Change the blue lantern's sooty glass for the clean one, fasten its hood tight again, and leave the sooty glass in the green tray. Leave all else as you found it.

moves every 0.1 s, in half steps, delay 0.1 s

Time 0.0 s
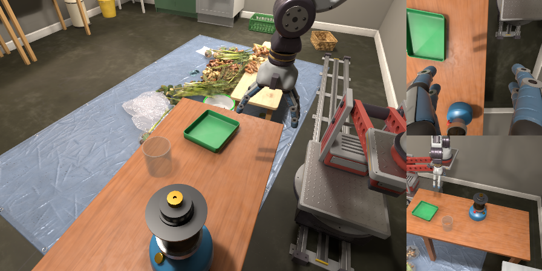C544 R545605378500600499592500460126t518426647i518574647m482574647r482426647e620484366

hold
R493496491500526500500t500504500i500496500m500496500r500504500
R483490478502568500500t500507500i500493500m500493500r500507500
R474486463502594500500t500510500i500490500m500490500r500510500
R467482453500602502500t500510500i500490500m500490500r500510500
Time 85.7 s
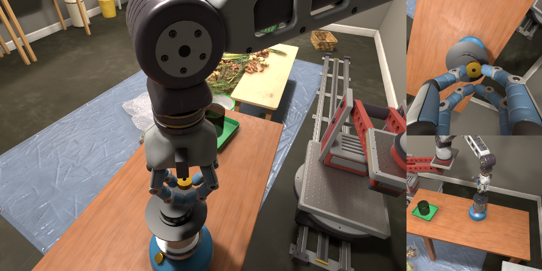C544 R491588303500600500599500510021t518482646i518518646m482506642r482494642e580516333

R489514491498498500500
hold
hold
hold
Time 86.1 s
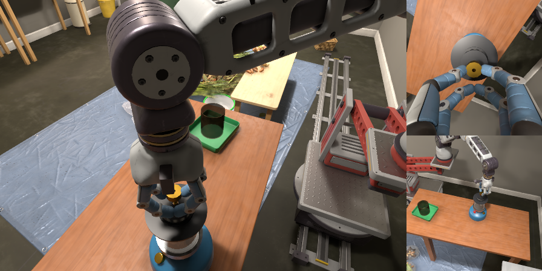C544 R489591301500600500599500512021t518482646i518518646m482506642r482494642e578518333

hold
R500504500
R502508498
R502510498
R500508500
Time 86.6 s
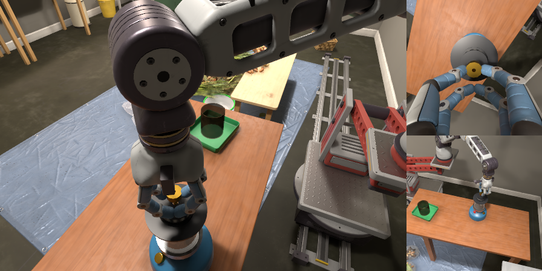C544 R490592301500600500599500511021t518482646i518518646m482506642r482494642e578518333

R500508500
R500510500
R500510500
R500510500
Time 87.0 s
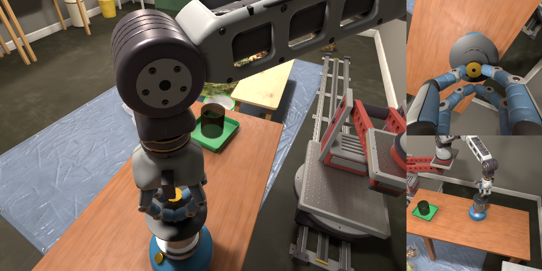C544 R490594301500600500599500511021t518482646i518518646m482506642r482494642e578518333

hold
R500502500
hold
hold
R492500501500550500500
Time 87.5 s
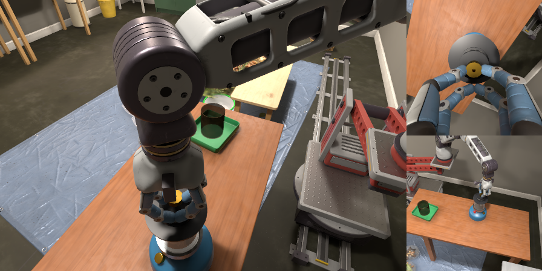C544 R490595301500600500599500511021t518482646i518518646m482506642r482494642e578518332

R484500502500600502500
R483502506500620502500
R483500510500622500500
R485500514500622500500
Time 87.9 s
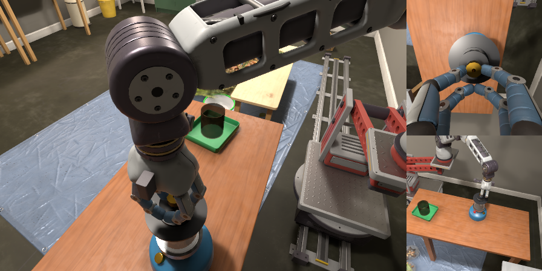C544 R487595302499600500590501456020t518482647i518518646m482506642r482494642e576521332

R490502515500622502500
R494500517498624502500
R498500518498624500500
R502502518498622500500
